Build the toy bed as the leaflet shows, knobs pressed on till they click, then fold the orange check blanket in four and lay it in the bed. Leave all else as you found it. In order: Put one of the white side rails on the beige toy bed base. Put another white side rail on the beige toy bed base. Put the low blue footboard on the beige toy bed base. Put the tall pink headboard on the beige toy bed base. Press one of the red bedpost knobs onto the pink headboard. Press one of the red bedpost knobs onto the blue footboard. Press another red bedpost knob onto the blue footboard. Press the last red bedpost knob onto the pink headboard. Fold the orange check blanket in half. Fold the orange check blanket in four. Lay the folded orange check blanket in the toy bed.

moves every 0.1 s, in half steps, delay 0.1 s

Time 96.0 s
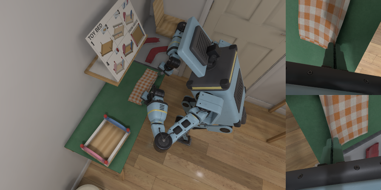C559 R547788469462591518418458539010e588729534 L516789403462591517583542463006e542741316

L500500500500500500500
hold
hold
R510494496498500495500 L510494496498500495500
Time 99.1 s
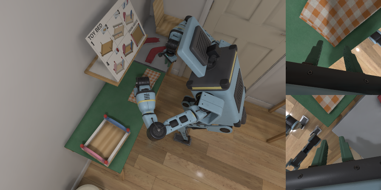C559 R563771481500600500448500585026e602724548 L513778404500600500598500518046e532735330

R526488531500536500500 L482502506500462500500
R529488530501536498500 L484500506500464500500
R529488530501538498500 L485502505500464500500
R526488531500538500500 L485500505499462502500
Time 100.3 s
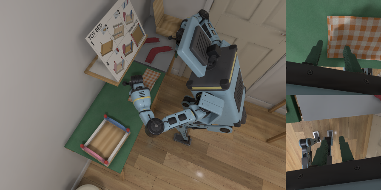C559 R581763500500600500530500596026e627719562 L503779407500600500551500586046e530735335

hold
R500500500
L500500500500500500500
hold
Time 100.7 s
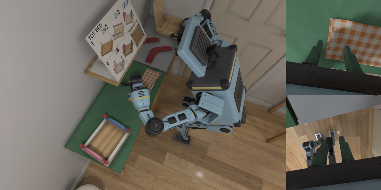C559 R583762503500600500539500592026e631719563 L502779408500600500542500591046e530735336

L502504501
L507532499500496500500
L512560497500492500500
L510558498500494500500
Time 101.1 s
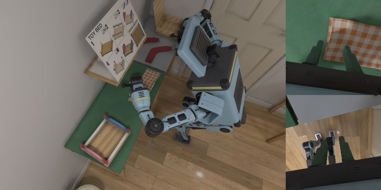C559 R583762503500600500539500592026e631719563 L503783408500600500540500592046e530736335

L504538500
L503526499e501502498
L500520500
L498510499
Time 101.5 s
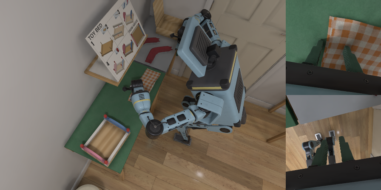C559 R583762503500600500539500592026e631719563 L504791408500600500538500592046e530739334

hold
hold
L501508503498498499493
L502508505497498501487
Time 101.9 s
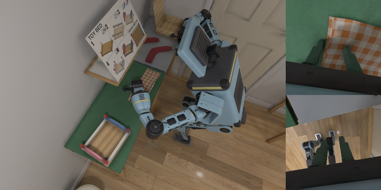C559 R583762503500600500539500592026e631719563 L505791408500600501538499592046e530739334

L500508504
L501508503498500499493
L502508505
L502508505498500499493
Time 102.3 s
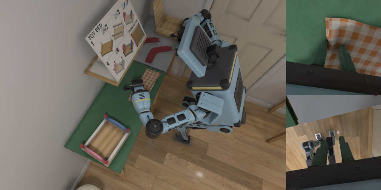C559 R583762503500600500539500592026e631719563 L505791409500600501538499593027e530739335

L502508505
L502508505499500502493
L503508508
L502508505498500499495
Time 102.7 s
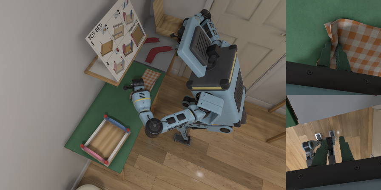C559 R583762503500600500538500592026e631719563 L506791410499600501538500593013e529739336

L503508508
L503508508500500500495
L503508508500500500495
L503508508
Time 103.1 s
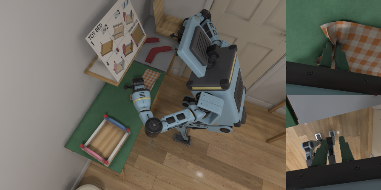C559 R583762503500600500538500592026e631719563 L506791412499600500538500593009e529739337

L504510506
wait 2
L503508503
hold
L503506503
R500500500
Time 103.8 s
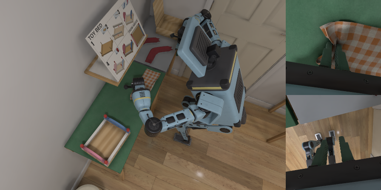C559 R583762503500600500539500592026e631719563 L506791412500600500538500593009e529739337

hold
L501506503
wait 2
L507478514496502500500
L513452527490502502500
L514440539487500505500
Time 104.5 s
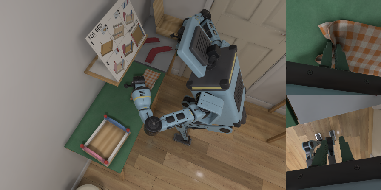C559 R583762503500600500539500592026e631719563 L507788414499600498538502592008e528739339

L517444546487500505500
L522454555490500504500e485468567
L525464560490500504500e487468577
L525468565490500504500e493454579
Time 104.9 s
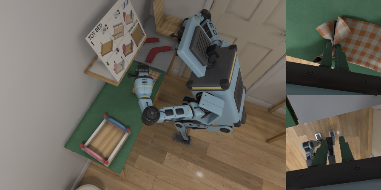C559 R583762503500600500539500592026e631719563 L511777424496599489538512592008e524732352

L527472565490500504500e498440582
L529480566489500506500e506442583
L529492566487500505500e508462588
L527502565487500505500e513470588
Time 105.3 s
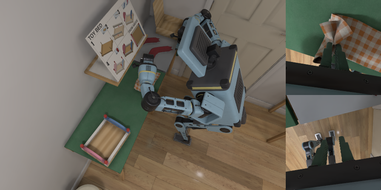C559 R583762503500600500539500592026e631719563 L517772439492598480537521590008e524721369

L525512565487500505500e518474586
L526516563489500506500
L526518563489500506500
L525522560490500504500e525504584
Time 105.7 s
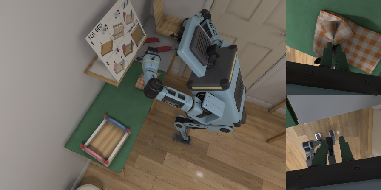C559 R583762503500600500539500592026e631719563 L523775452488595471536532588008e527717389

L523526558490502504500e532496583
L521526552492502503500e531500570
L519526547497500503500e525512558
L517528542497500501500e522520551
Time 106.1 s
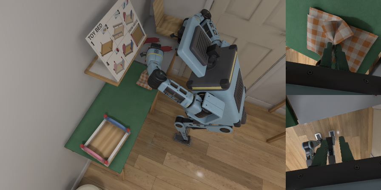C559 R583762503500600500539500592026e631719563 L528781466485592464535539585008e535718409

L517532542497500501500
L517534542497500503500
L516530539497500503500
L510518524
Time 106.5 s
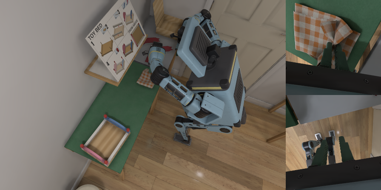C559 R583762503500600500539500592026e631719563 L532787474484591462534541584008e539722417

L503506508
hold
hold
L500500500500500500518
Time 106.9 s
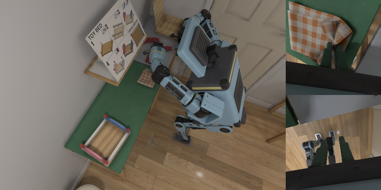C559 R583762503500600500539500592026e631719563 L532788476484591461534542584008e541725420

hold
hold
hold
hold
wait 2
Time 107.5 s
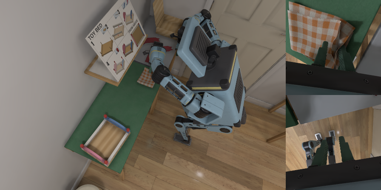C559 R583762503500600500539500592026e631719563 L532788476484591461534542584026e541725420

hold
L501498503
L506492516508500497500
L512484529516500494500
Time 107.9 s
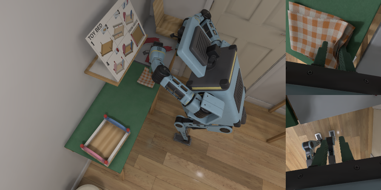C559 R583762503500600500539500592026e631719563 L533788476484591462535541584026e541725420

L509472521522500490500
L501460507526500489500
L497452497528500490500e469468444
L499452493526500489500
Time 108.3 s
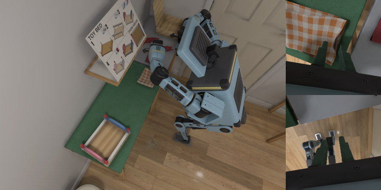C559 R583762503500600500539500592026e631719563 L534780479492598481537521590026e537720413

L500470496
L498492499503500497500
L499500502
L500500500
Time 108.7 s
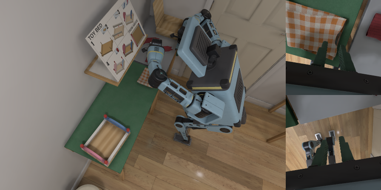C559 R583762503500600500539500592026e631719563 L534776479495599487538514592026e535718408

hold
hold
L488502477515502500500
L475504451526502500520
L465506429524502504500
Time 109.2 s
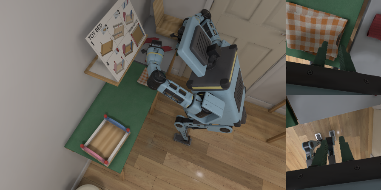C559 R583762503500600500539500592026e631719563 L532776476495600494539508592027e532718404

L463506424517502507500e471496394
L462504421511504511500
L459504418505504513500
L460508416505502513500
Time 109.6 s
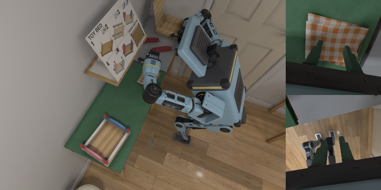C559 R583762503500600500539500592026e631719563 L524777459488599506541499591046e525718381

L463506424505502513500e500498413
L476502453
L492500484
hold
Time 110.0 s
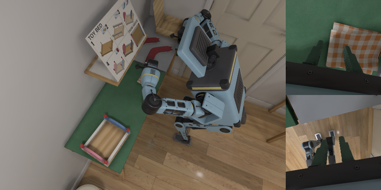C559 R583762503500600500538500592026e631719563 L517778446481598509542499591046e525718364

hold
L507532505500502500500
L512562507
L510560507500502500500
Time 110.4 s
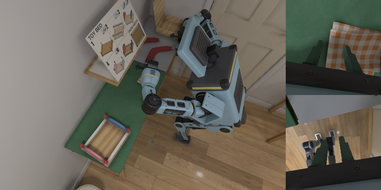C559 R583762503500600500539500592026e631719563 L518783447481598509543500590046e525720364

L507538505
L504526502
L500520500
L500512500
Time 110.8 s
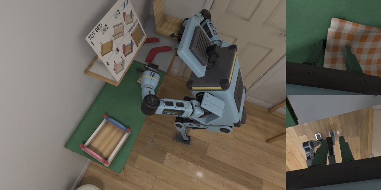C559 R583762503500600500539500592026e631719563 L520791447481598509543500590046e523725366

hold
hold
L501508503498500499493
L502508505498500499487
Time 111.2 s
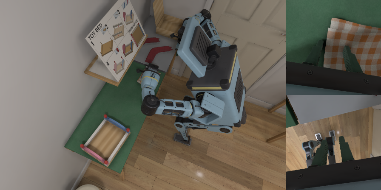C559 R583762503500600500539500592026e631719563 L520791448482598510543499590040e523725366

L501508503
L502508501497500501493
L503508503
L501508503498500499493
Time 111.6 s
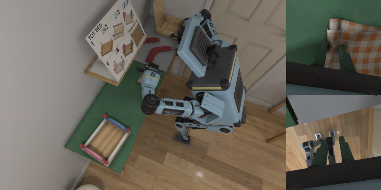C559 R583762503500600500539500592026e631719563 L520791449481598510543499590026e523725367

L502508505498500499500
L502508505497500501493
L504508506
L504510506498500499494
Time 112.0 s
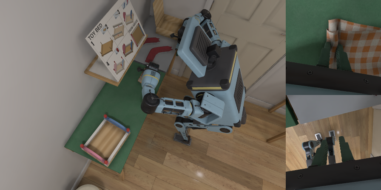C559 R583762503500600500538500592026e631719563 L521791450481598509543500590014e523725369

L503510508
L503510508501500498495e501498509
L505510509501500498495
L505510509500500500495
